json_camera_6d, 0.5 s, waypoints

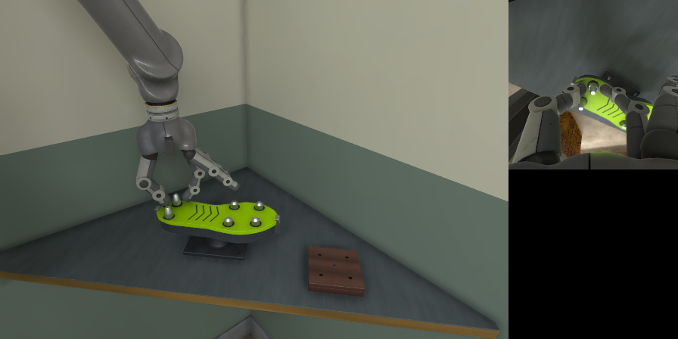R -171 54 665, 2 89 46, 94 -18 30, 23, tips 0 -24 176, 30 122 159, 0 22 179, -30 125 157. Base. Camera 461, -1 -88 -47
{"arm": {"position": [-0.171, 0.054, 0.665], "rotation": [-0.351, -0.428, 0.833, 0.936, -0.175, 0.305], "gripper": 0.023, "thumb": [0.000, -0.024, 0.176], "index": [0.030, 0.122, 0.159], "middle": [0.000, 0.022, 0.179], "ring": [-0.030, 0.125, 0.157]}, "base": [0.000, 0.000, 0.000]}

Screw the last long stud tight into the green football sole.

{"arm": {"position": [-0.171, 0.051, 0.663], "rotation": [-0.988, -0.062, 0.142, 0.154, -0.463, 0.873], "gripper": 0.023, "thumb": [0.000, -0.024, 0.176], "index": [0.030, 0.125, 0.157], "middle": [0.000, 0.022, 0.179], "ring": [-0.030, 0.124, 0.157]}, "base": [0.000, 0.000, 0.000]}
